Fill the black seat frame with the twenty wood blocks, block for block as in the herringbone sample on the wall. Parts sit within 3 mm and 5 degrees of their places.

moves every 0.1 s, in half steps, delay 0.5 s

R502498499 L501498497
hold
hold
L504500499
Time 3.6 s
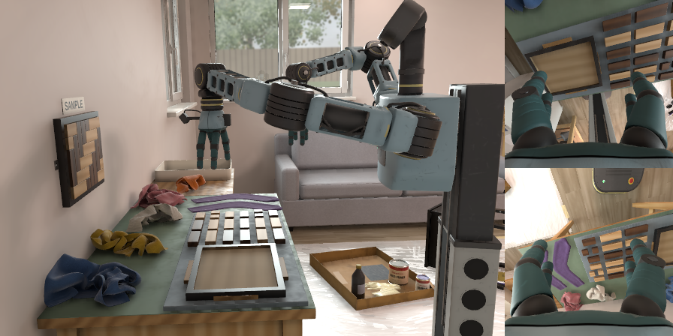C511 R539551617500600500479500402112t519434631i519566631m481566631r481434631e609483645 L474553537500600500521500598112t519566631i519434631m481434631r481566631e520514478

R503500497
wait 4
R502498499t500501500i500499500m500499500r500501500
R502494499t500512500i500488500m500488500r500512500
R502492499
R501492497t500511500i500489500m500489500r500511500
Rt500511499i500490499m500490499r500510499
Rt500511497i500489499m500489499r500511499
Rt500511492i500489495m500489495r500511495
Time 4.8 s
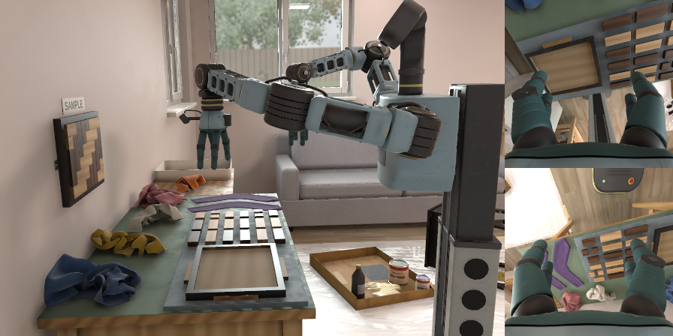C511 R539551617500600500479500402112t519434631i519566631m481566631r481434631e609483645 L474553537500600500521500598112t519566631i519434631m481434631r481566631e520515478

Rt500516484i500488488m500488488r500512488
Rt500515483i500483482m500483482r500517482
Rt500512487
R504498499t500509492i500489488m500489488r500511488
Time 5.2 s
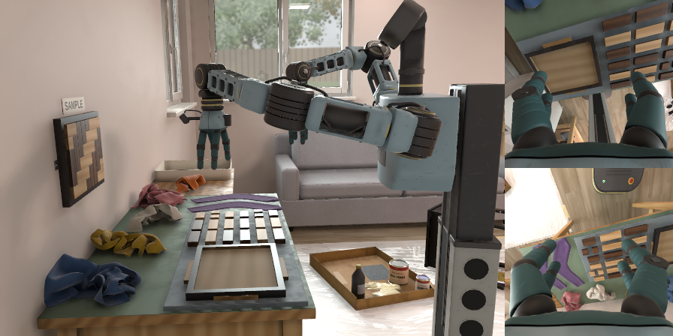C511 R539550617500600500479500402083t519451631i519550631m481550631r481450631e609483645 L474553537500600500521500598112t519566631i519434631m481434631r481566631e520515478

R505498496t500503498i500492493m500492493r500508493
Rt500503498i500498497m500498497r500502497
Rt500502499i500498498m500498498r500502498
Rt500501499i500498499m500498499r500502499
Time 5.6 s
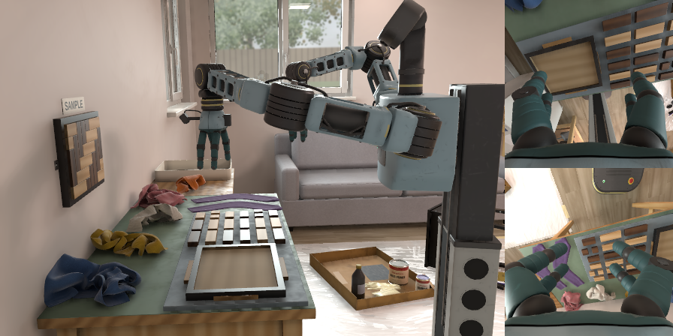C511 R539550617500600500479500402052t519468617i519536622m481536622r481464622e609483645 L474553537500600500521500598112t519566631i519434631m481434631r481566631e520515478

Rt500506496i500489494m500489494r500511494
Rt500503499i500497499m500497499r500503499
Rt500500501i500500501m500500501r500500501
R502494499i500504502m500504502r500496502 L501494497
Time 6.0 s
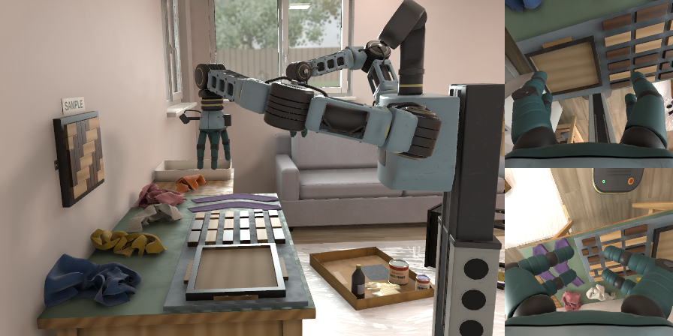C511 R539550617500600500479500402033t519475610i519525610m481525610r481475610e610483645 L474553537500600500521500598112t519566631i519434631m481434631r481566631e520515478

R502484499e497486499 L501484497e499486503
R502468499e497468499 L501468497e499470503
R503450497e497452499 L504450499e499454503
R503434497e497444499 L504436499e500442504
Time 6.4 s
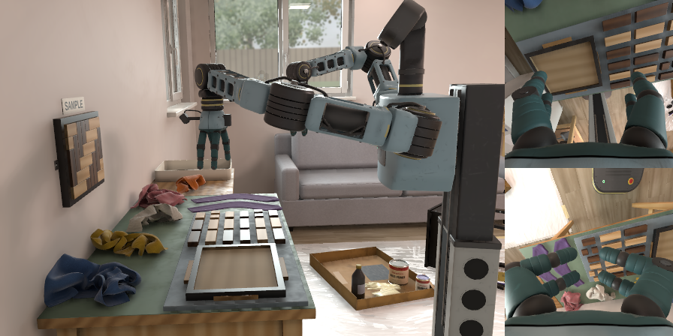C511 R539550617500600500479500402023t519480607i519519607m481519607r481481607e610483645 L474553537500600500521500598112t519566631i519434631m481434631r481566631e520515478

R503432497e497440499 L503432497e501440504
R502434499e497440499 L503434497e500438504
R502440499e497440499 L501440497e499442503
R502440499e497440499 L501440497e500442504
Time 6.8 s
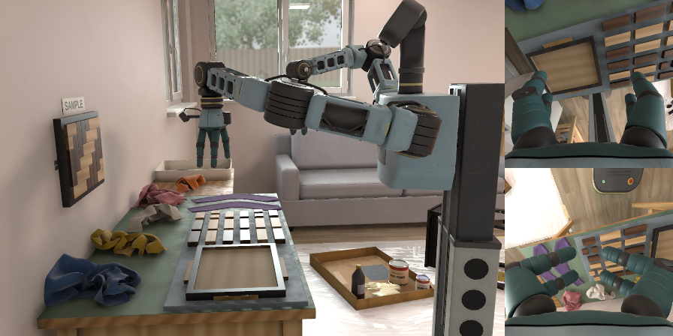C511 R539547617500600500479500402029t519478609i519523609m481523609r481477609e610479645 L474550537500600500521500598112t519566631i519434631m481434631r481566631e520511478

R503440497e497442499 L502442499e500442504
R503442497e497442499 L504442499e499444503
R503446497e496444500 L504446499e499446503
R502454499e494446500 L503454497e498450501
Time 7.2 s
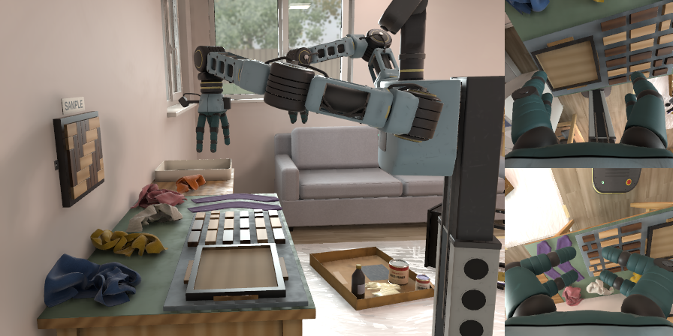C511 R539538617500600500479500402029t519478609i519523609m481523609r481477609e610472645 L474541537500600500521500598112t519566631i519434631m481434631r481566631e520503478

R502468499e494458502 L501468497e497462499
hold
hold
hold
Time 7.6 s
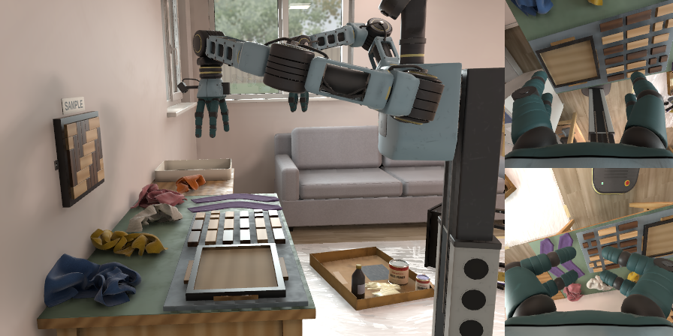C511 R539527617500600500479500402029t519478609i519523609m481523609r481477609e610461645 L474530537500600500521500598112t519566631i519434631m481434631r481566631e520492478

hold
B500500501
R503498497 B500500506
B501501515
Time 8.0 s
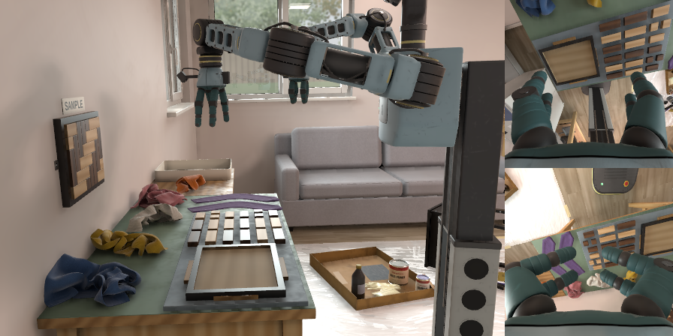C511 R539522617500600500479500402029t519478609i519523609m481523609r481477609e610456645 L474525537500600500521500598112t519566631i519434631m481434631r481566631e520487478

B501501526
B501502536
B502502546
B502502554
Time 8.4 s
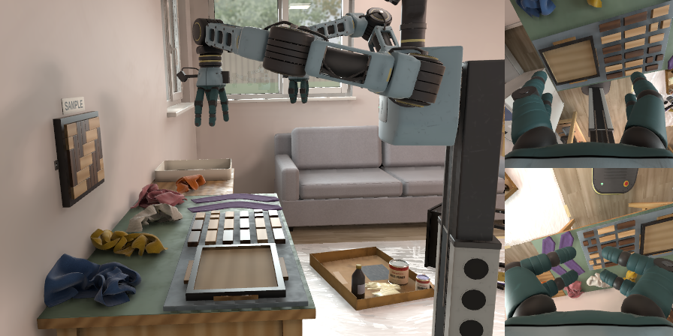C511 R539522617500600500479500402029t519478609i519523609m481523609r481477609e610456645 L474525537500600500521500598112t519566631i519434631m481434631r481566631e520487478

B502502562
B503503569
B503504575
B503504579
